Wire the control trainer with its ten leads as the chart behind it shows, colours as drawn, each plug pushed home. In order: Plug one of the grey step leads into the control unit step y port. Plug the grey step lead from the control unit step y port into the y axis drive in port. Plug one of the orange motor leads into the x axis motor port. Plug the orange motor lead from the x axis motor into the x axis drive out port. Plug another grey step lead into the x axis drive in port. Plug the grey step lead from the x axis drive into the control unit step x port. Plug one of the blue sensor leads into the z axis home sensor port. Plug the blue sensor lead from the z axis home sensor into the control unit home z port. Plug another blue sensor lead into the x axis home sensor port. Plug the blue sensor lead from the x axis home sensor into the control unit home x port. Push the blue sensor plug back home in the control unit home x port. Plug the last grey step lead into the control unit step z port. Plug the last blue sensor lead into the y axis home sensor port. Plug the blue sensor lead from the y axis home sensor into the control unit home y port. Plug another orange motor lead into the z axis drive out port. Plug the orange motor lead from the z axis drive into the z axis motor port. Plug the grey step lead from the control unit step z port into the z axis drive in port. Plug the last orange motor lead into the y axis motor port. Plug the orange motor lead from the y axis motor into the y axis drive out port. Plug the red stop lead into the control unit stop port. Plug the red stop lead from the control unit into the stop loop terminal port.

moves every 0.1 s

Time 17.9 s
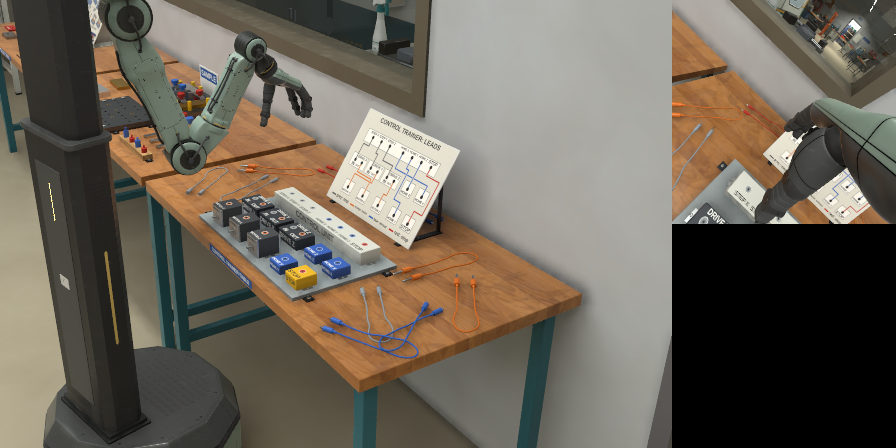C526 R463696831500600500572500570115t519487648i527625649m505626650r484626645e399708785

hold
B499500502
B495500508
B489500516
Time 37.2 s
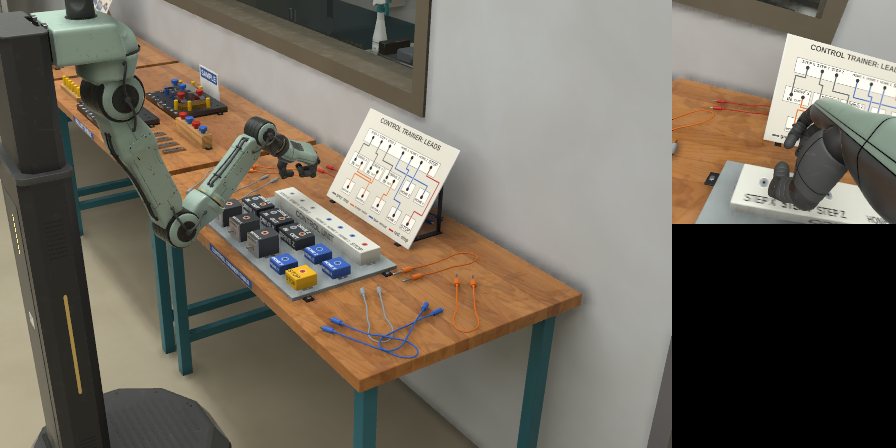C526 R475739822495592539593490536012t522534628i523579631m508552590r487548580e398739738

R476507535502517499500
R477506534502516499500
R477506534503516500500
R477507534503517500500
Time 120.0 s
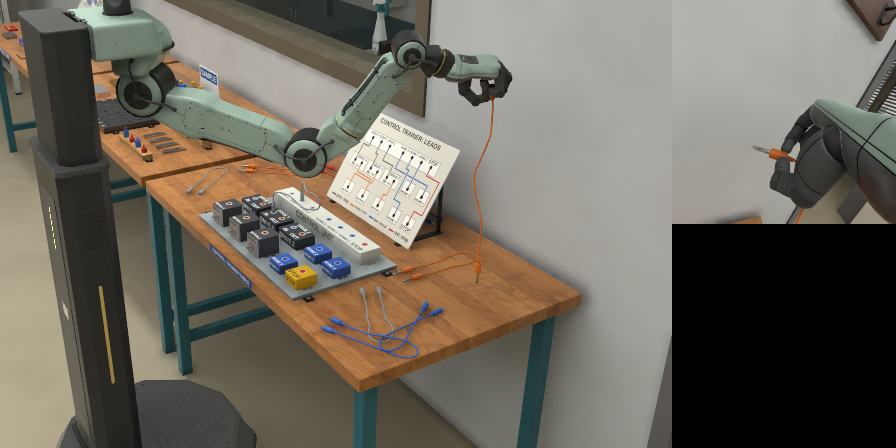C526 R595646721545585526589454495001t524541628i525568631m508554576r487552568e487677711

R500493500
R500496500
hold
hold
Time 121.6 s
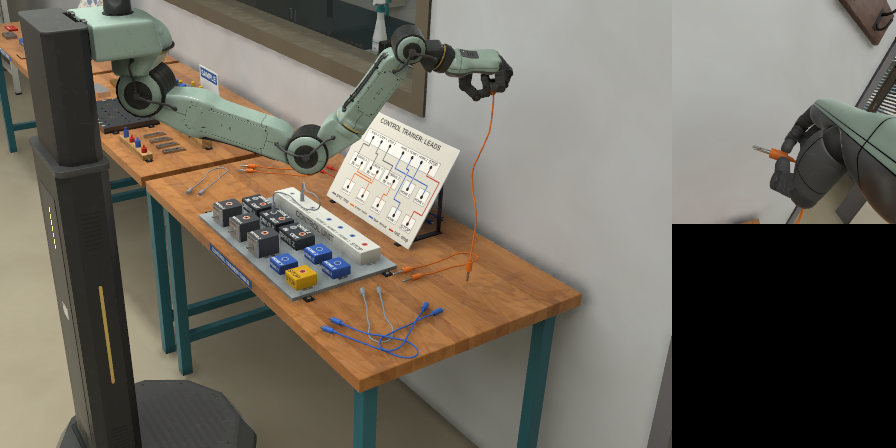C526 R596644721546585525589454494001t524541628i525568631m508554576r487552568e487676711

hold
hold
hold
hold
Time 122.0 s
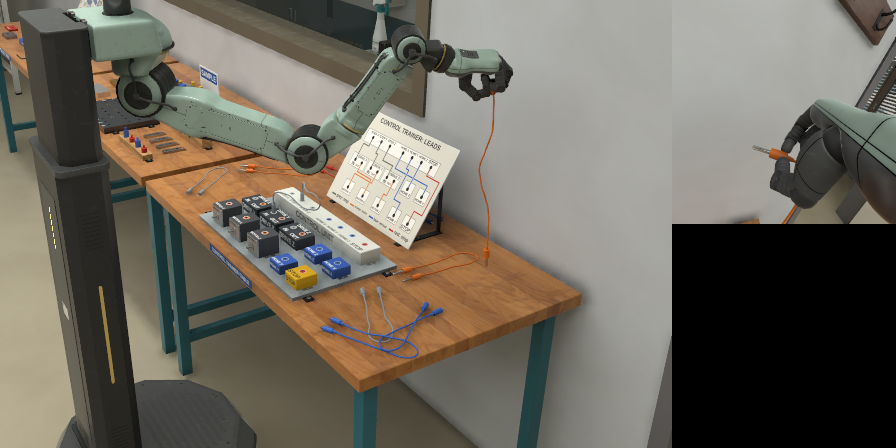C526 R596644721546585525589454494001t524541628i525568631m508554576r487552568e487676712

hold
hold
hold
hold
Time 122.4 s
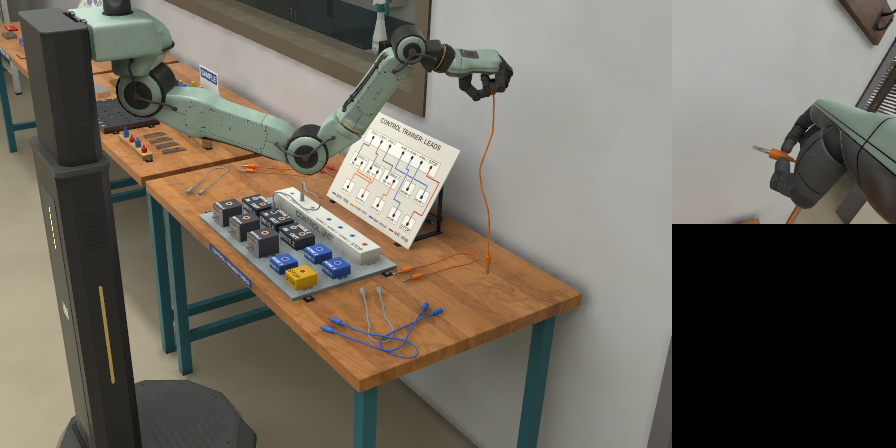C526 R596644721546585525589454494001t524541628i525568631m508554576r487552568e487676711

hold
hold
hold
hold
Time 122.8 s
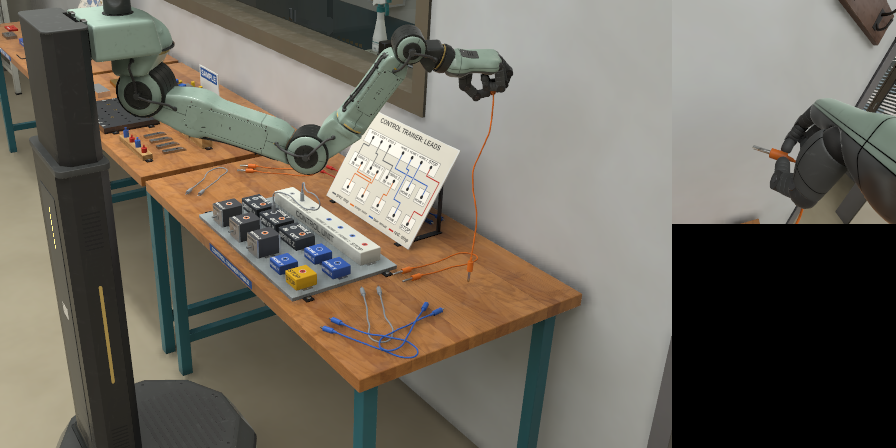C526 R596644721546585525589454494001t524541628i525568631m508554576r487552568e487676711

hold
hold
hold
hold
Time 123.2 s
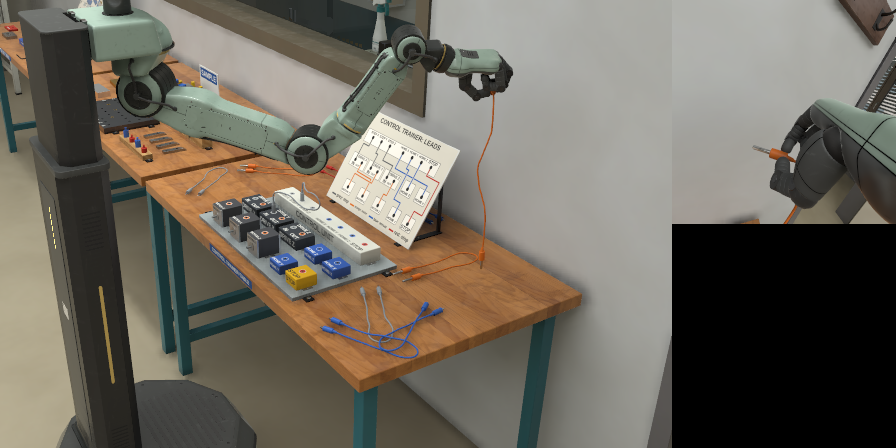C526 R596644721546585525589454494001t524541628i525568631m508554576r487552568e487676711

hold
hold
hold
hold
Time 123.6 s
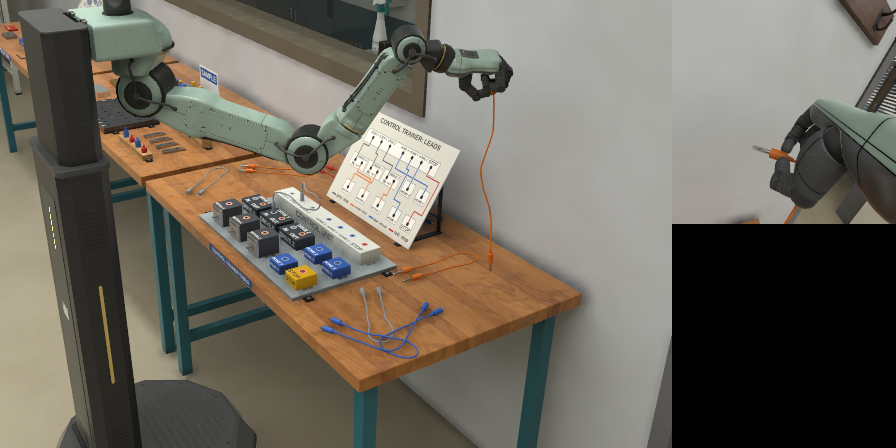C526 R596644721546585525589454494001t524541628i525568631m508554576r487552568e487676711

hold
hold
hold
hold
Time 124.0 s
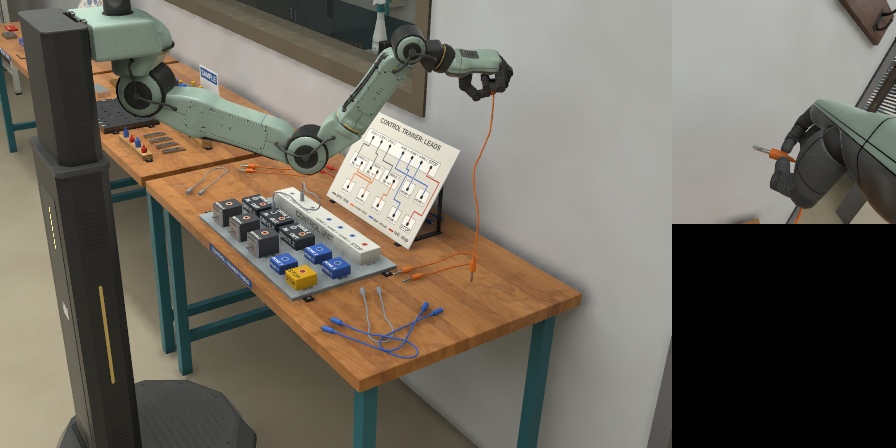C526 R596644721546585525589454494001t524541628i525568631m508554576r487552568e487676711

hold
hold
hold
hold
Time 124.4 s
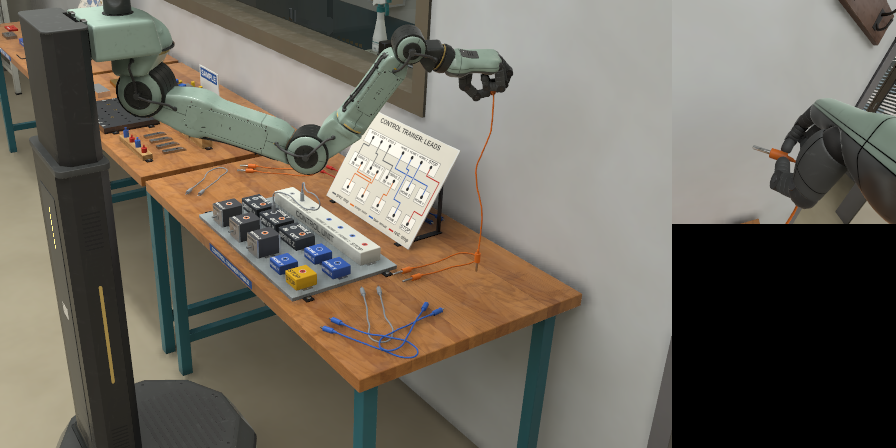C526 R596644721546585525589454494001t524541628i525568631m508554576r487552568e487676711

hold
hold
R500498500
R500495500e500496501
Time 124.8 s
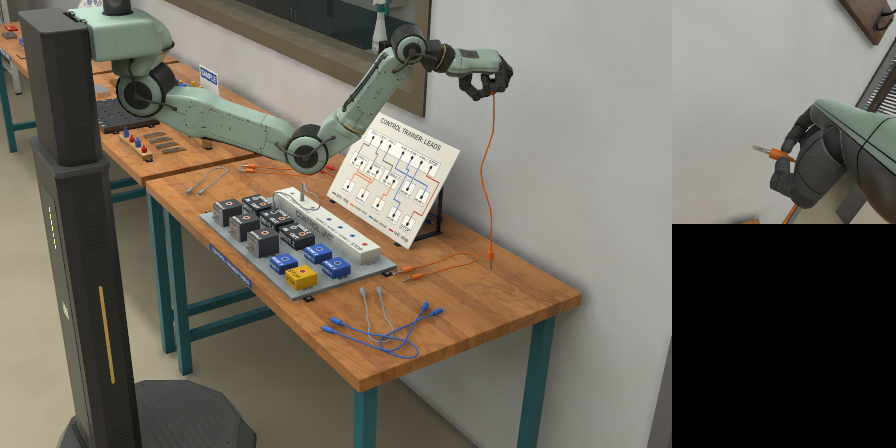C526 R596644721546585525589454494001t524541628i525568631m508554576r487552568e487676711

R499490500e499491501
R499485500e499486501
R499481500e500482501
R500477500e501479500
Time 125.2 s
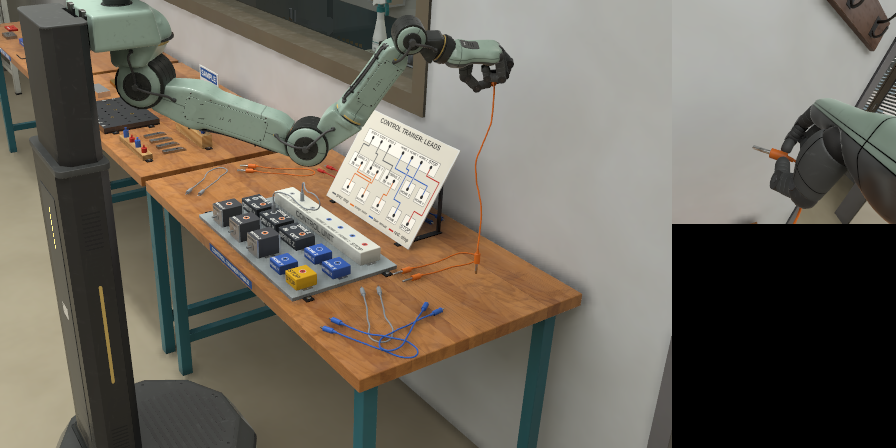C526 R595638721546585525589454494001t524541628i525568631m508554576r487552568e487670711

R500477500e501479500
R500480500e500481501
R500481500e500482501
R500482500e500483501
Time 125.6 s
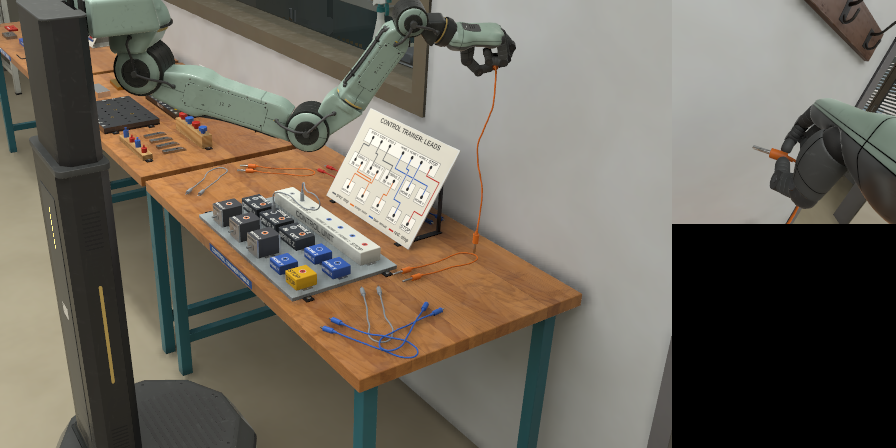C526 R596628721546585525589454494001t524541628i525568631m508554576r487552568e488660711

R500483500e500484501
R500484500e499485501
R499484500e499484501
R499481501e499482501
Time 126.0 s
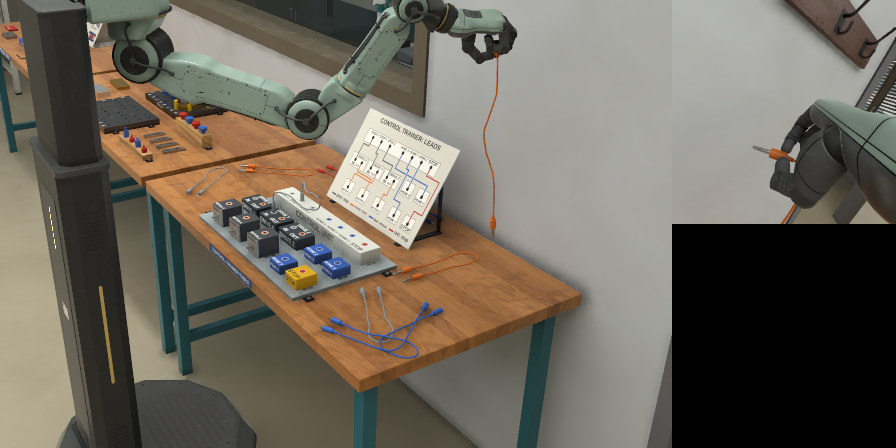C526 R596621721546585525589454494001t524541628i525568631m508554576r487552568e488653711

R500479500e500480501
R500481500e500482500
R500482500e500483500
R500484500e499484501
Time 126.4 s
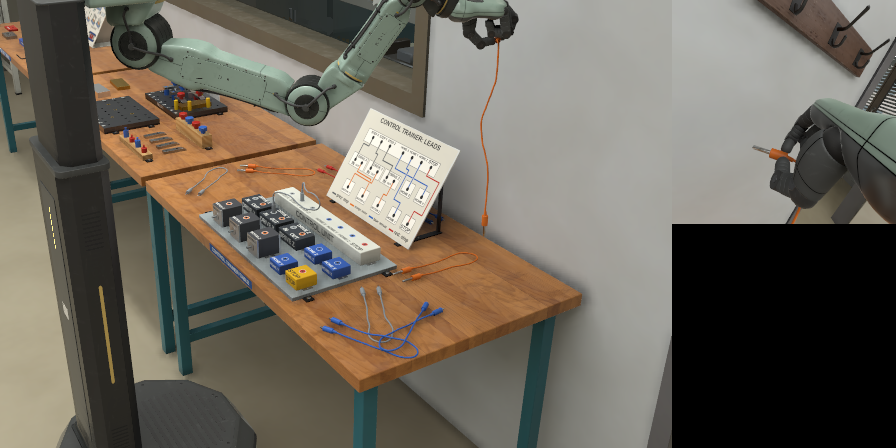C526 R596613721546585525589454494001t524541628i525568631m508554576r487552568e488645711

R500481500e499482501
R499481500e500482501
R499481500e500483501
R500482500e500483501
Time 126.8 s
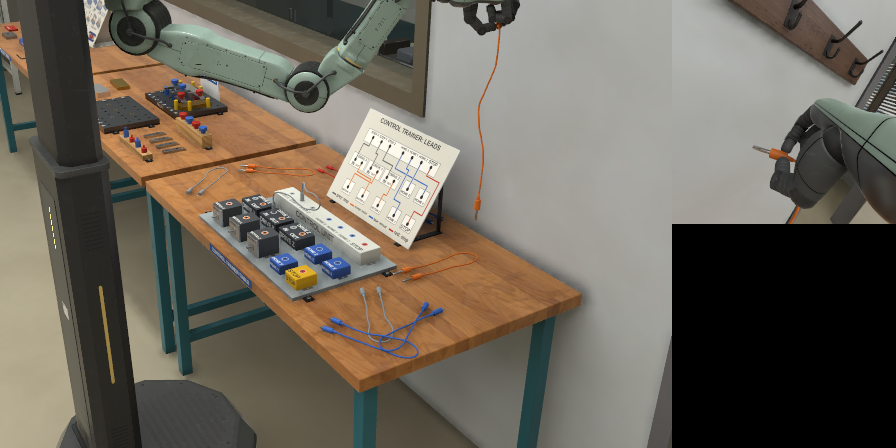C526 R595605721546585525589454494001t524541628i525568631m508554576r487552568e488637711

R500483500e500483501
R500484500e499484501
R500482500e499482501
R500478501e500479501
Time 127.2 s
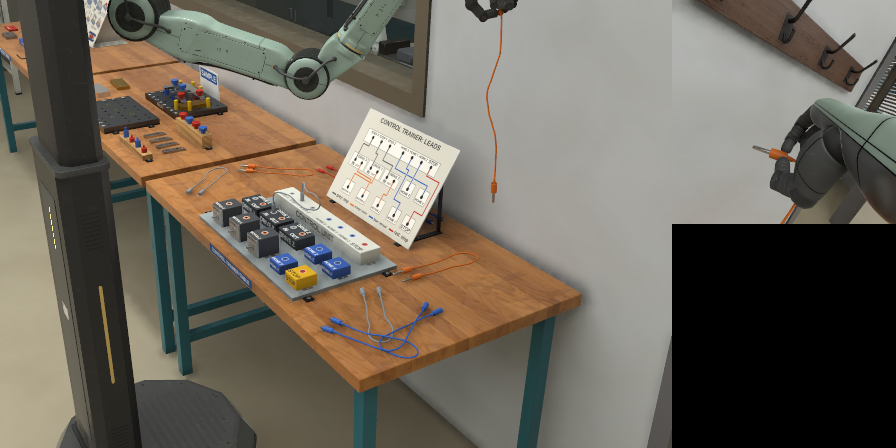C526 R596597721546585525589454494001t524541628i525568631m508554576r487552568e487629711

R499479501e500480501
R499480500e500481500
R500482500e500482500
R500484500e499484500
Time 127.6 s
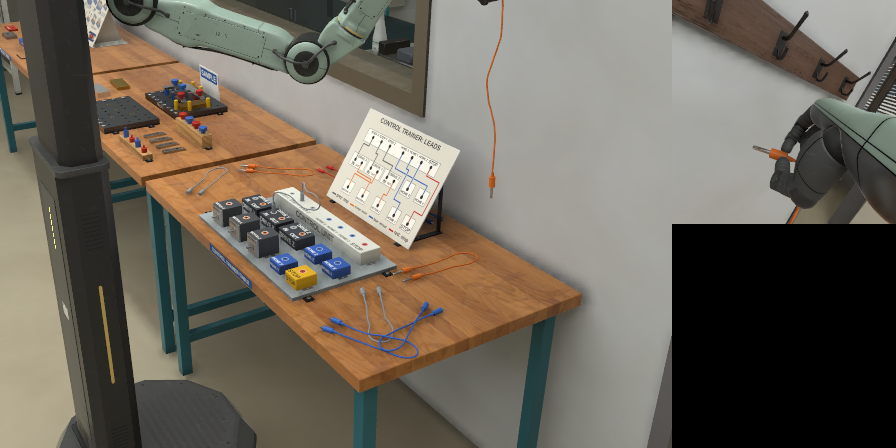C526 R595588721546585525589454494001t524541628i525568631m508554576r487552568e488620711

R500488500e498487501
R500492500e498492501
hold
hold
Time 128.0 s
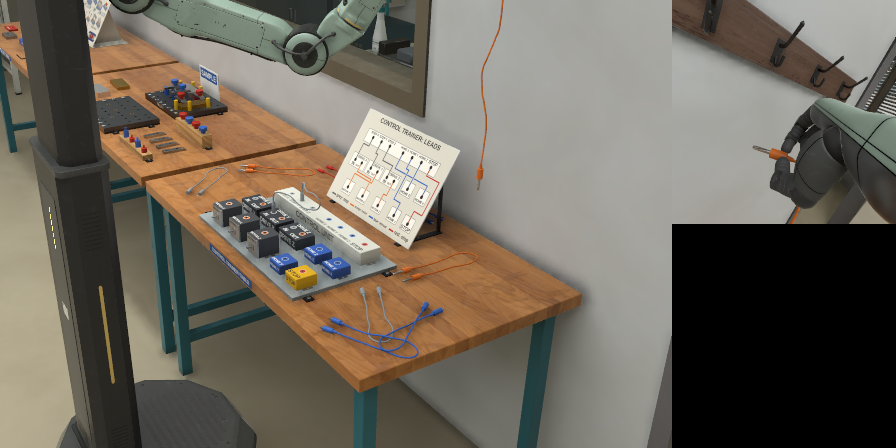C526 R595585721546585525589454494001t524541628i525568631m508554576r487552568e487616712

hold
hold
hold
R499501500
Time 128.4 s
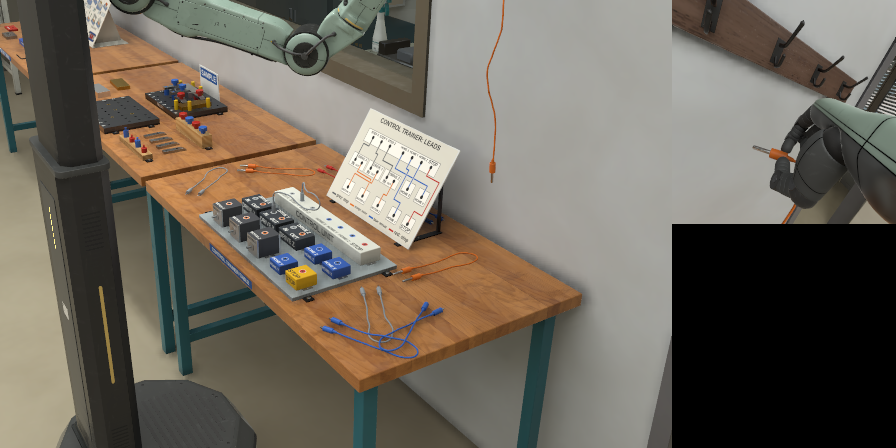C526 R596585721546585525589454494001t524541628i525568631m508554576r487552568e487616712

R499505501t502507497i501494496
R496512503i501493496
R492519504t501508497
R488527506i501493497
